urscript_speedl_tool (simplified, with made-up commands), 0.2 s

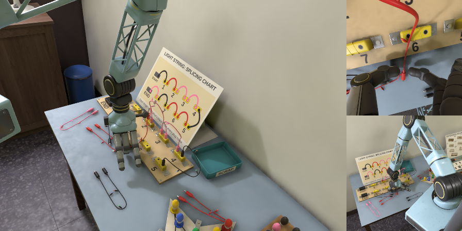R -134 733 722, 4 99 -10, 33 -11 -94, 18, tips 0 -22 158, 30 123 158, 0 19 160, -30 125 156. Base. Camera 751, 5 61 79, 100 -9 0

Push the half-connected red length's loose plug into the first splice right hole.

speedl(in_tool([-0.001, -0.005, 0.054, 0.00, 0.00, 0.00]), a=5)
rq_move(224)
set_thumb([0.000, 0.000, 0.000])
set_index([0.000, 0.000, 0.000])
set_middle([0.000, 0.000, 0.000])
set_ring([0.000, 0.000, 0.000])
set_base([0.000, 0.000, 0.00])
